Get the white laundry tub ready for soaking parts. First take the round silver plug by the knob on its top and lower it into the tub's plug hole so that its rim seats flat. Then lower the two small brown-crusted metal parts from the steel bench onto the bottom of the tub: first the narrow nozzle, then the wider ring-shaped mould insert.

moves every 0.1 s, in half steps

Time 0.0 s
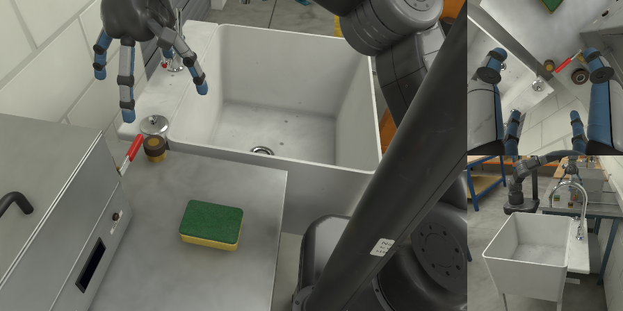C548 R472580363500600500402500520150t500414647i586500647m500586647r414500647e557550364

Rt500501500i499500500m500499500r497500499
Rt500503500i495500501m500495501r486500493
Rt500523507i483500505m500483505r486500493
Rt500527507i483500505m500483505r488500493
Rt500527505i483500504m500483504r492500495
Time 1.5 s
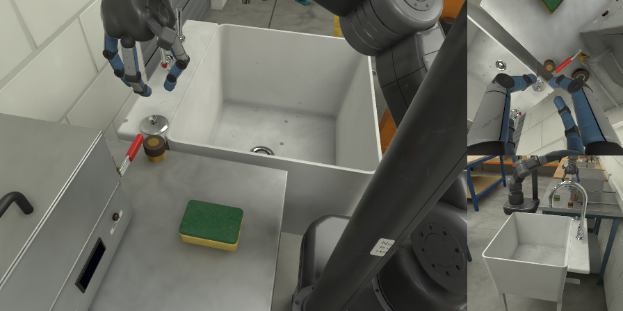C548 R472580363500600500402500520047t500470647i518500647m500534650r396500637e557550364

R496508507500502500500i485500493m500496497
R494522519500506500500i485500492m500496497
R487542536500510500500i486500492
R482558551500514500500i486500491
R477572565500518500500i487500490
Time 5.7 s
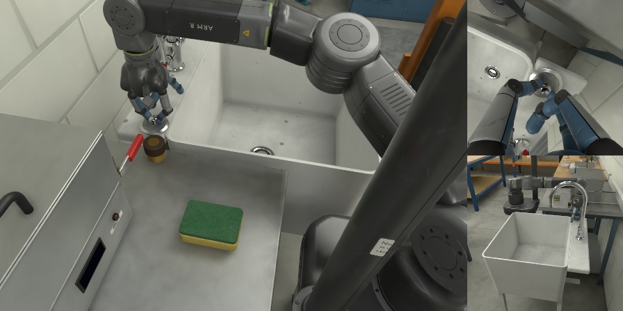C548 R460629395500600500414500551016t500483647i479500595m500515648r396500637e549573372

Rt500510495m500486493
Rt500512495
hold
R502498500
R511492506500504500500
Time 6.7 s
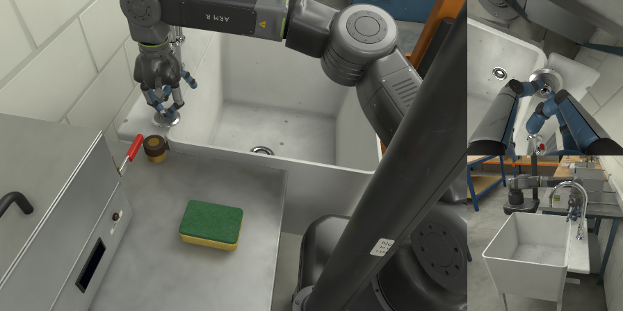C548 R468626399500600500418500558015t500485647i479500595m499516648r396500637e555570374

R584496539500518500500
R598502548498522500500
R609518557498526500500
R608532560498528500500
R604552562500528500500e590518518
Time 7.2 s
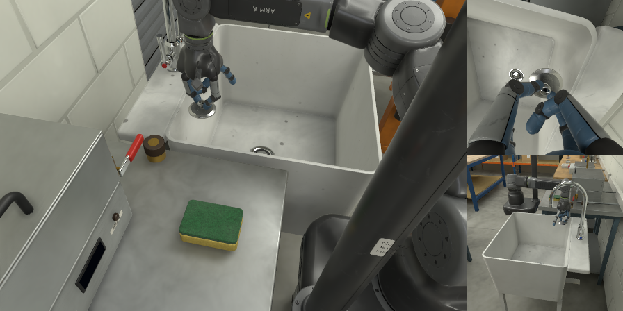C548 R490629410500600500430500571015t500485647i479500595m499516648r396500637e574568379

R596566558500530500500
R589580555502530500500
R584588549502530500500
R580594549504528501500
R575598546502528500500
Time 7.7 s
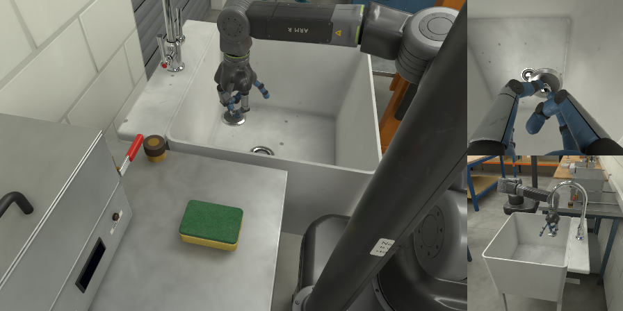C548 R507645421499600501446499584015t500485647i479500595m499516648r396500637e590574382

R568602548500528498500
R563604551498528500500
R558606555498528500500
R557608552498528500500
R551612549498526500500
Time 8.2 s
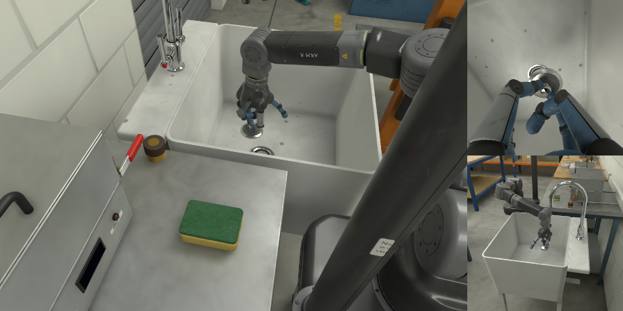C548 R522671433500600500467500594015t500485647i479500595m499516648r396500637e596584384

R548614546500524500500
R545616542500522500500
R540616535502520500500
R532610525502516500500
R521598516502512500500e490562500
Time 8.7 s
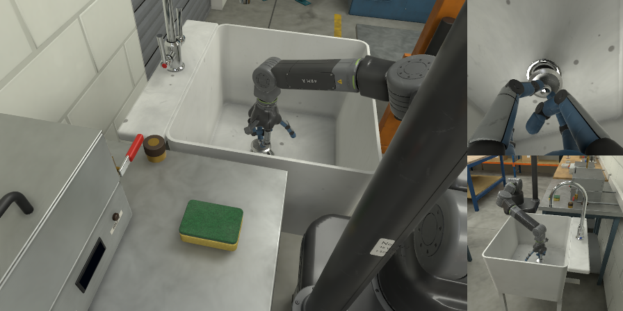C548 R530693441500600500481500598015t500485647i479500595m499516648r396500637e595598385

R510574510
R503552505
R500534502
R500526500
R500516500
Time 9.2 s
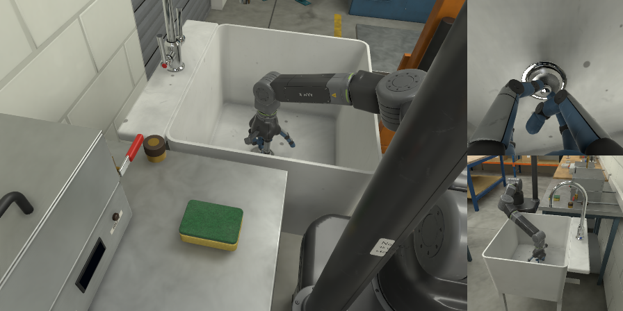C548 R532706442500600500483500599015t500485647i479500595m499516648r396500637e593606385

R500508500
R500502500
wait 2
Rt500490498m500507499
Rt500491498m500507500
Rt500491497m500507499
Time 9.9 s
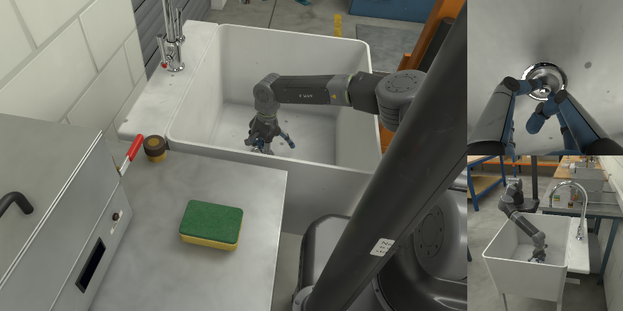C548 R532707442500600500483500599020t500481646i479500595m499517647r396500637e593606385

Rt500487499m500507499
Rt500483501m501507499
Rt500487502m501509500
Rt500494502m501510501
Rm500511500
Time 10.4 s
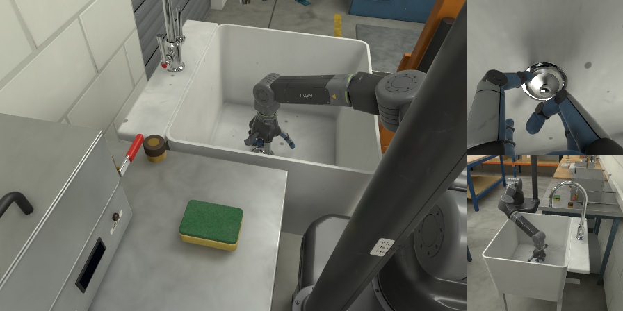C548 R532707442500600500483500599054t500461646i479500595m500531646r396500637e593606385

hold
Rm500505500
hold
hold
R500480500
R497458495500498500500
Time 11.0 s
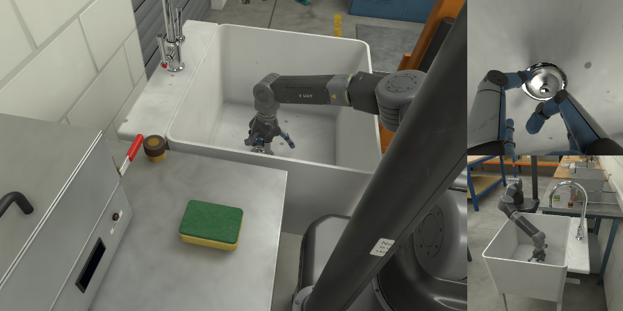C548 R532706442500600500483500599062t500461647i479500595m500539647r396500637e593606385

R488432487498492500500
R477418473498486502500
R463406460496480501500
R453400450498476502500
R446400442496472501500
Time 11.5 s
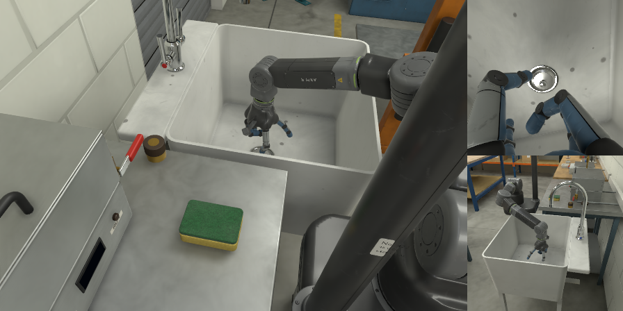C548 R526688436499600499473501596062t500461647i479500595m500539647r396500637e596595385

R443402438495470503500
R444404436495470503500
R442404435495470503500
R440406435495470503500e487462495
R440408435495470503500e482466496
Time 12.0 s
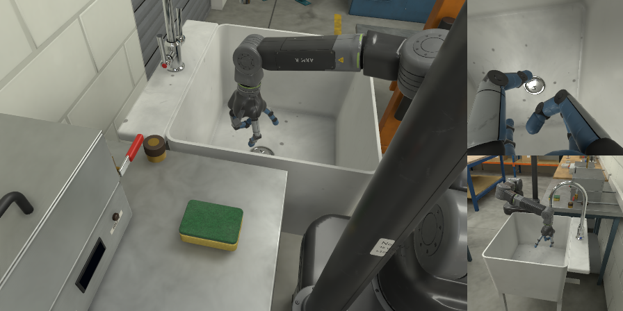C548 R513667422498600496452502588062t500461647i479500595m500539647r396500637e595584384

R440408433495470503500e478468496
R440408433495470503500
R440406433495470503500
R440408435497470504500
R440408433497470504500
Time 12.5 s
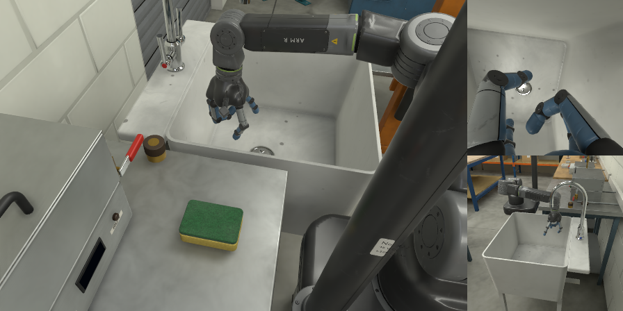C548 R500646407496600493433503574062t500461647i479500595m500539647r396500637e589576382

R438410431497470505500
R437414428497470505500
R436420424497470505500
R435428418499470506500
R434436413498470508500
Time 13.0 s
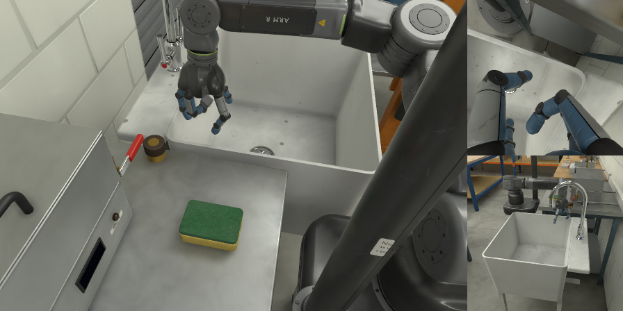C548 R487628391495599490418501557062t500461647i479500595m500539647r396500637e580569380

R436448412500470508500
R442460415500474508500
R453472429501480506500
R466480448499486506500
R480490469499490504500
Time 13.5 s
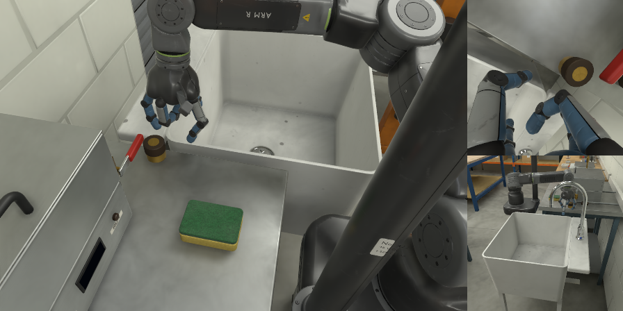C548 R475619374491599489409496541062t500461647i479500595m500539647r396500637e571566378

R489496485
hold
R498500498
hold
hold
R489496484500496502500
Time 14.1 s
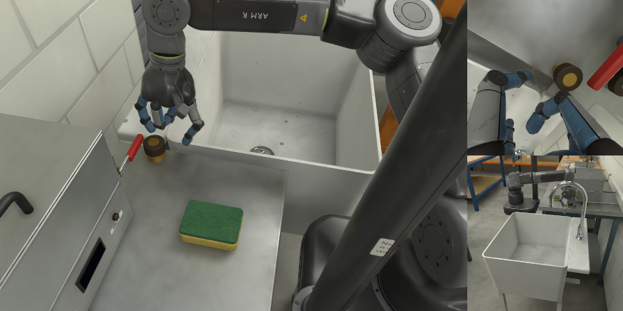C548 R473619372490599489408495539062t500461647i479500595m500539647r396500637e570566378

R480492467502490502500
R474490456501488504500
R477490461501488504500
R482492468501490504500
R487494475499492504500
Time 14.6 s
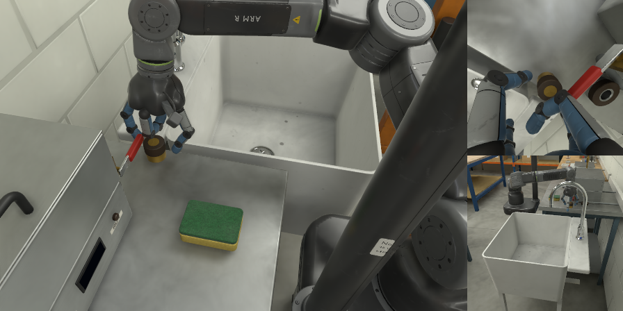C548 R469617364489599489405493531062t500461647i479500595m500539647r396500637e567565376

R493498486500494502500
hold
hold
hold
Rt500511500m500491500
Rt500515500m500492501
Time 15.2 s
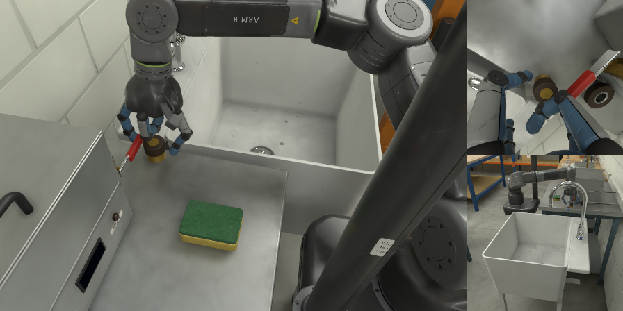C548 R468617362488599488405492529058t500463647i479500595m500537647r396500637e566565376

Rt500513500m500492501
Rm500490500
Rt500504499m500492499
Rt500505499
Rt500506499m500491498
Rt500507498m500488496
Rt500507497m500486495
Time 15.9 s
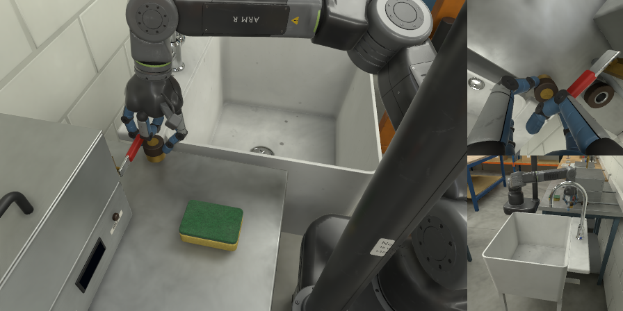C548 R468617362488599488405492529035t500476647i479500595m500527648r396500637e566565376

R500500500t500508497m500485494
Rt500508496
Rt500508495m500485494
hold
R502498500500502500500
R515494509500504500500
R529488520500510500500
R543488541500518500500e547498509
R551492561500526500500
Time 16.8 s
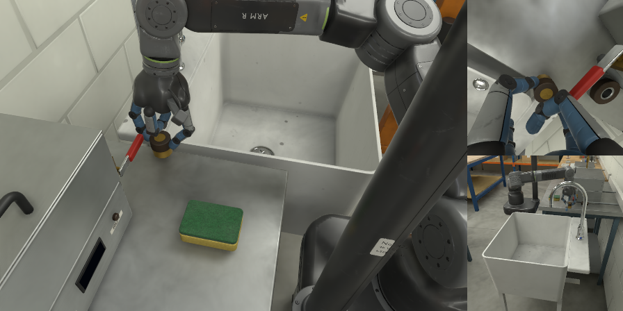C548 R472616365488599489406492534034t500475646i479500595m500526647r396500637e571565377

R559500583500534500500
R561508594500540500500
R560524598500544500500
R556540595500546498500
R554558588500546498500
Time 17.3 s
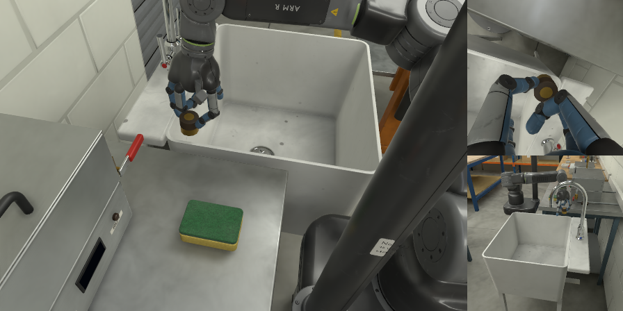C548 R484619385485599493421492560034t500475646i479500595m500526647r396500637e584566379

R551572580500544500500
R547588571500544500500
R544600564500544500500
R541606559500544500500
R542610557500542500500
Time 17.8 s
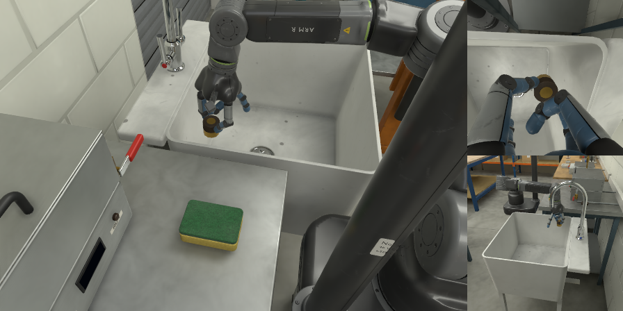C548 R495639401484599498445493583034t500475646i479500595m500526647r396500637e593571381

R538612555500542500500e522544511
R537614550500542500500
R533616547502540500500
R532616543502540500500
R531620541502540500500
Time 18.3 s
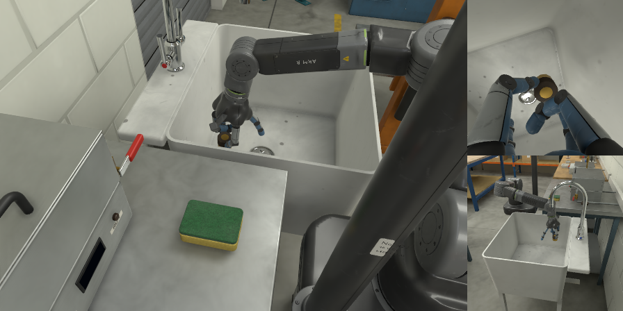C548 R502664412484599503474493596034t500475646i479500595m500526647r396500637e597581383

R529620536502538500500
R526622532502536500500
R523622527502532500500e490560508
R516614520500526500500
R512600513500518500500
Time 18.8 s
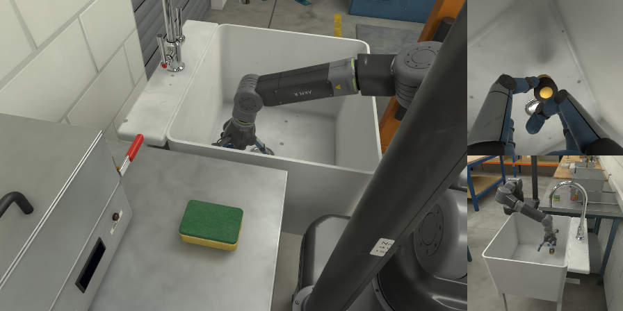C548 R508691419485599507500492600034t500475646i479500595m500526647r396500637e595593385

R507574507
R504552503502504500500
R500534500
R500526500
R500514500
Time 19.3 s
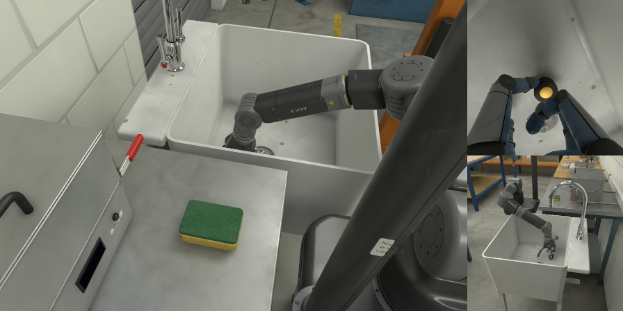C548 R508704420486599508504492600034t500476646i479500595m500526647r396500637e593599385

hold
hold
Rt500489500m500509500r507500504
Rt500485500r514500508
Rt500486499m500508499r516500508
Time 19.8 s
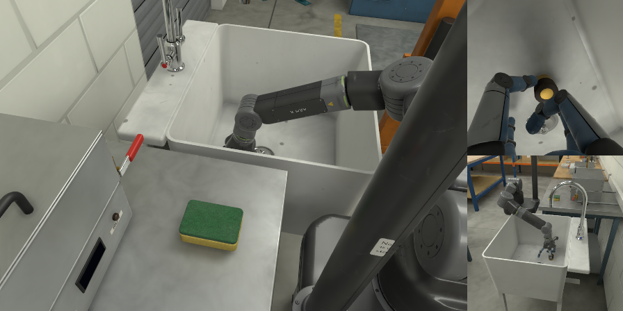C548 R508704420486599509504492600047t500468645i479500595m500531647r402500641e593599385

R500502500t500482500m500510500r516500507
Rt500487501m500511500r517500506
Rt500492502m500511500r515500505
Rm500509500r512500503
Rr508500501
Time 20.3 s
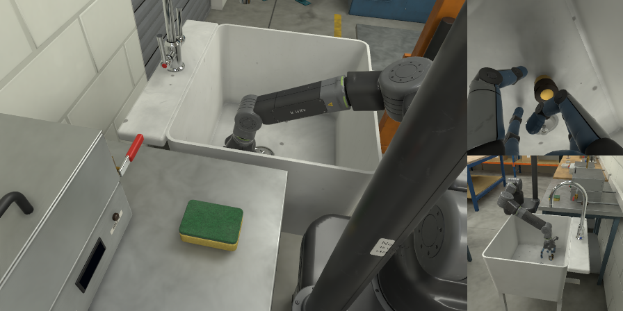C548 R508704420486599509504492600079t500451647i479500595m500546647r426500650e592599385

Rr506500500
Rr505500500
Rr506500500
Rr506500500
Rr505500500
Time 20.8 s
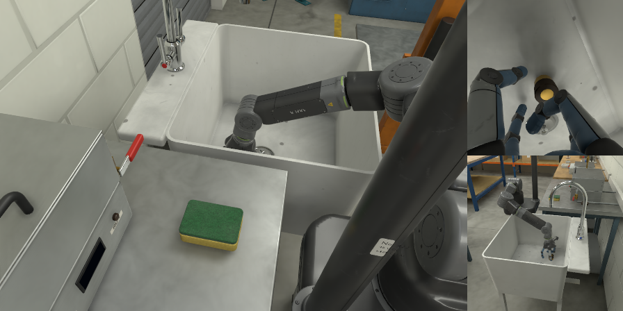C548 R508704420486599509504492600081t500451647i479500595m500548647r437500650e593599385

R500496500r505500499
R500480498500502500500r504500499
R500458498498504500500r504500499
R497430493496510501500r505500499
R492408488492516500500r505500499
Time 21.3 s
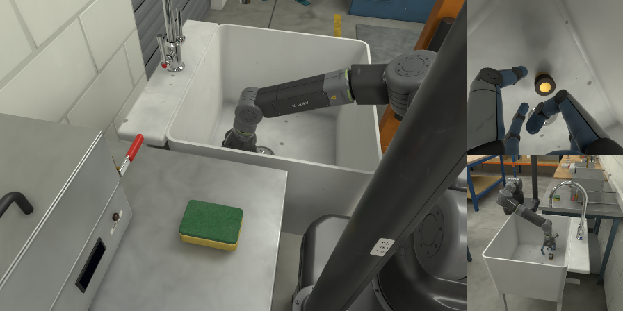C548 R508696420486599508508493599081t500451647i479500595m500548647r444500649e594596385

R484392478490524500500r505500499e509448496
R475384473486530499500r504500498e501448494
R468382467484536501500e495448495
R464380466484540501500e487448493
R460382465484540499500
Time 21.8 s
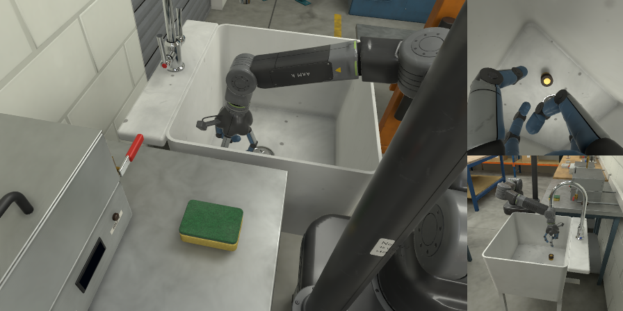C548 R502671413486599501532503595081t500451647i479500595m500548647r449500647e594584384

R458386465482540498500
R458388465482540496500
R456390463482540496500
R456392463482540496500
R455394462482540496500
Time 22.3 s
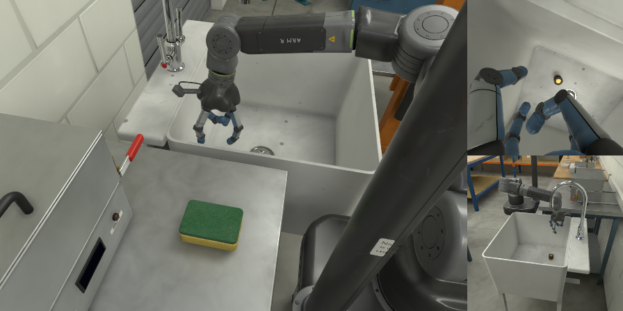C548 R494649406488599493557513581081t500451647i479500595m500548647r449500647e588573382

R450398464483540495500
R445404460483540493500
R439412459483540493500
R433420460485540493500
R426430461485542491500
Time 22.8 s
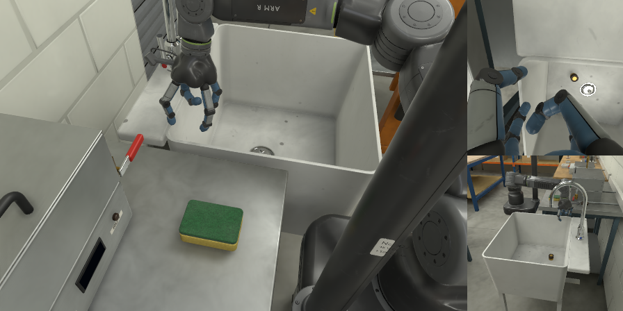C548 R480626396489598484581518555081t500451647i479500595m500548647r449500647e576565378

R421438458488542489500
R417448457488540489500
R414454452488540489500
R413460448488540489500
R414466442488540487500
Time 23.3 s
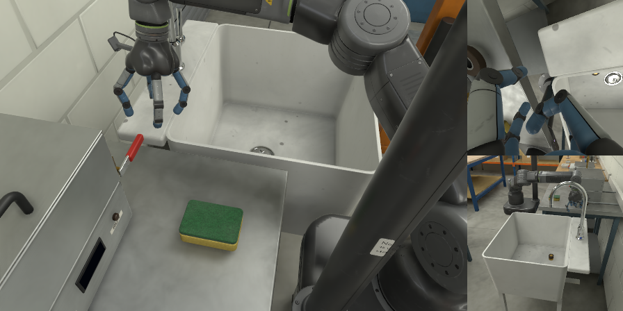C548 R462615385491597477595515526081t500451647i479500595m500548647r449500647e556564372

R415472436490540488500
R416480428490540488500
R422486421492540488500
R431494419492536488500
R447500430496530491500
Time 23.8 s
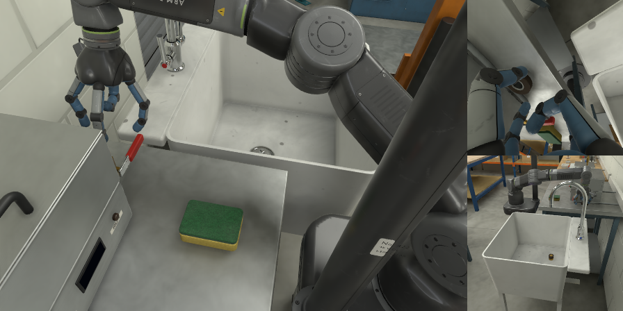C548 R447612371493596473600507498081t500451647i479500595m500548647r449500647e538565362

R462504445497520493500
R478504467498512498500
R489504484498506500500
R497502495
hold
hold
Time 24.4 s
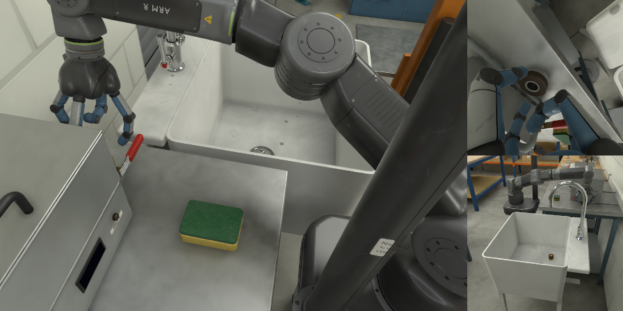C548 R441612363493596472599504488081t500451647i479500595m500548647r449500647e534566358

R491510484498504498500
R482520470499510496500
R477528463497512495500
R482528468498512498500
R488524477498510498500
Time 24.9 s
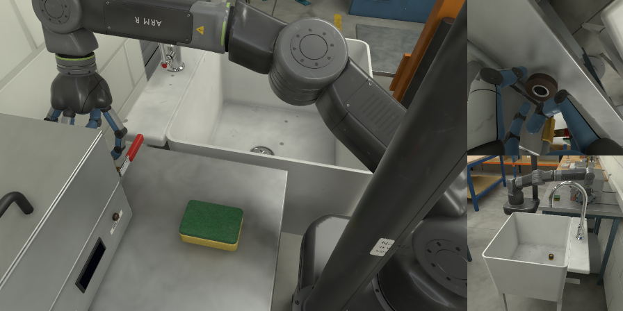C548 R438617357493596472598502481081t500451647i479500595m500548647r449500647e531568357

R493520482
R496512491
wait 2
R500500500
hold
Rt500511500m500489500
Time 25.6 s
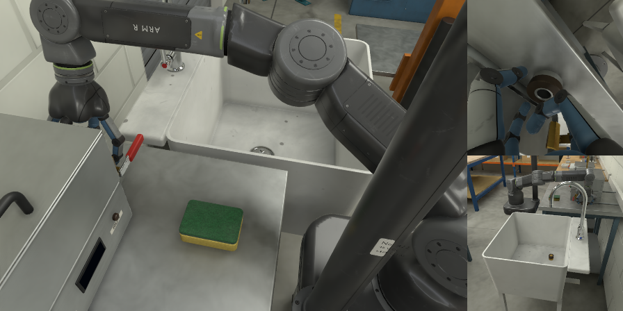C548 R437619356493596472598501480081t500451647i479500595m500548647r449500647e531568357

Rt500516500m500488500
Rm500488500
Rm500492499
Rt500505499
Rt500506499m501493499
Rt500508498m501490498
Rt500509498m501487497
Rt500510497m501484496
Rt500511496m502484495
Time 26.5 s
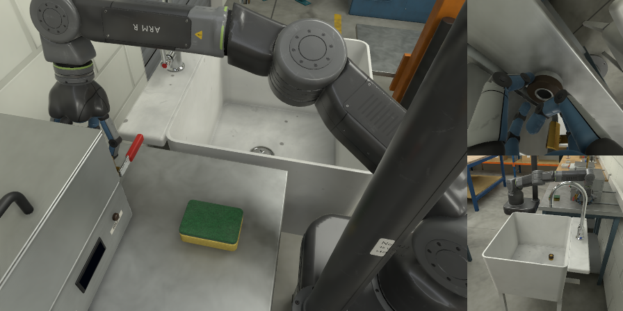C548 R437619356493596472598501480054t500465647i479500595m500536647r449500647e531568357

Rt500512495
hold
hold
hold
R504492513
R509484524
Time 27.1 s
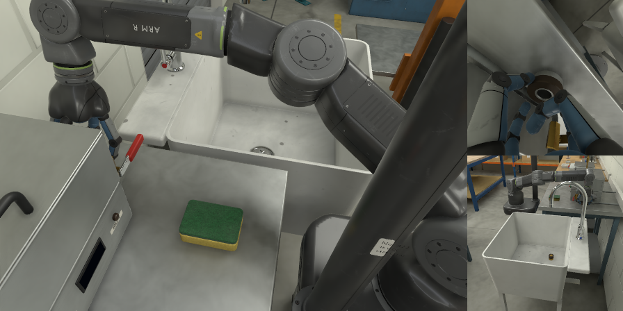C548 R437619356493596472598501480054t500466647i479500595m501536647r449500647e531568357

R513480535
R519478536
R530478543
R544476554
R566480568
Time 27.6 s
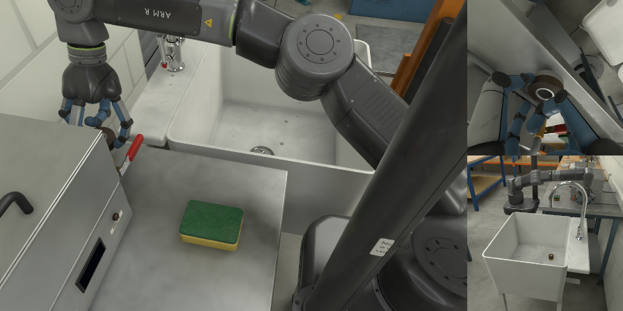C548 R443615365493596472598501480054t500466646i479500595m503536647r449500647e535567360

R582486578
R597496585
R604504582
R607518577
R608528571
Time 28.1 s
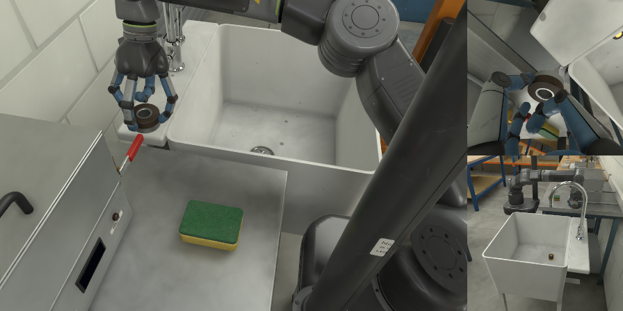C548 R463614382493596472598501480054t500466646i479500595m503536647r449500647e553562370

R607540566
R608548562
R605558558498500500500
R604566553
R599576546
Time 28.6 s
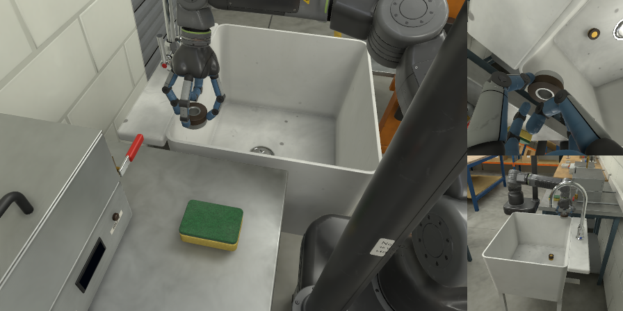C548 R486626396493595471598501480054t500466646i479500595m503536647r449500647e574563377

R596582540
R594588531
R591592524
R588596518
R585600515
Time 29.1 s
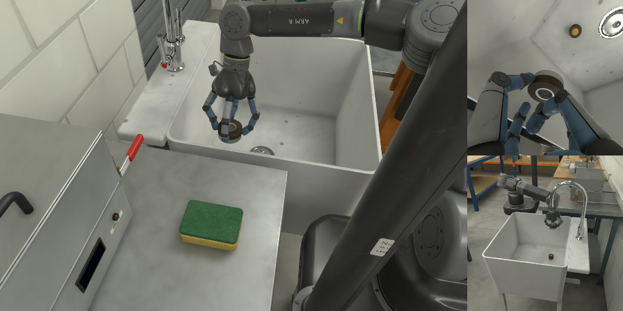C548 R506645403493595471598501480054t500466646i479500595m503536647r449500647e591568380

R584602511
R582604508e558540506
R580606506e555544503
R578608506
R575608505
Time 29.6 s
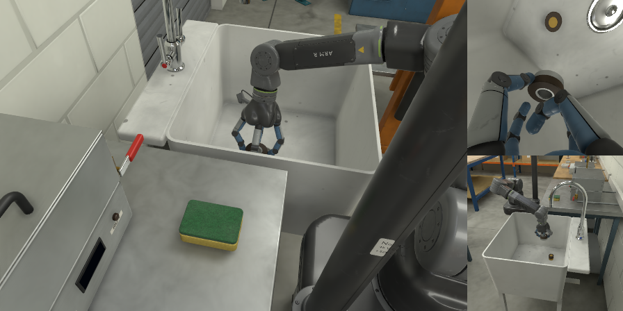C548 R522666405493595471598501480054t500466646i479500595m503536647r449500647e603577381

R573610504
R568612506
R564612505
R552606504
R536594501
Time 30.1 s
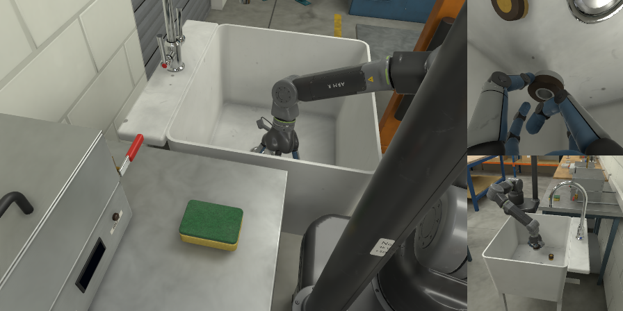C548 R539693406493595471598501480054t500466646i479500595m503536647r449500647e610588381

R520574502502500498500
R508552500
R502536500
R498524500
R500516500
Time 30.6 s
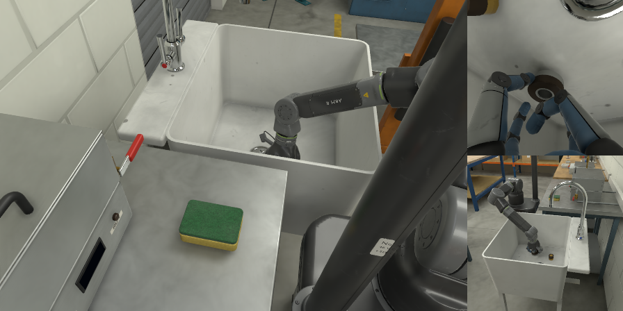C548 R541706406494596471598500480054t500466646i479500595m503536647r449500647e609595382

hold
hold
hold
Rt500481500m500512501
Rt500480500m500513501
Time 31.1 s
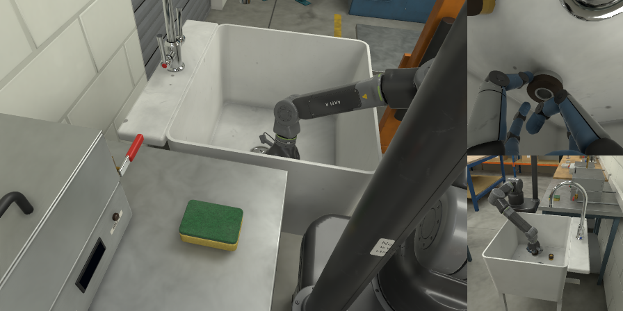C548 R541707406494596471598500480065t500457647i479500595m502539647r449500647e608595382

Rt500479500m500514501
Rt500491499m499511499
Rt500501500m499506499
Rt500505500m498502499
hold
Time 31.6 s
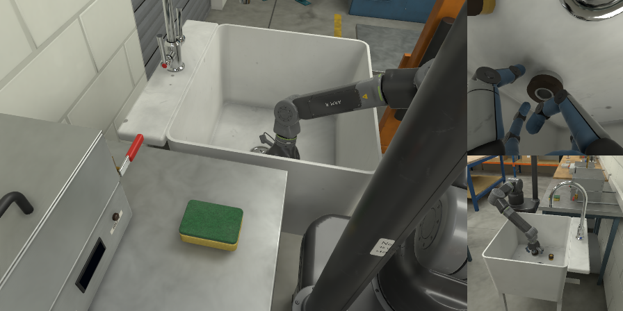C548 R541707406494596472598500480088t500448646i479500595m501551647r449500647e609595382

hold
hold
R501476504
R500448508
R500412510
R496390507
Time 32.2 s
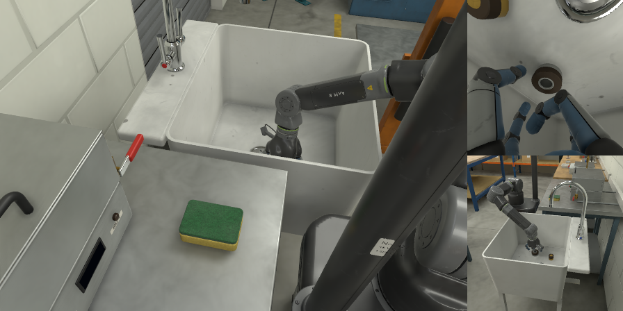C548 R541699407494596472598501479086t500449646i479500595m500551647r449500647e610591382

R491372502
R488366500
R485364495
R483364495e510436480
R481362492
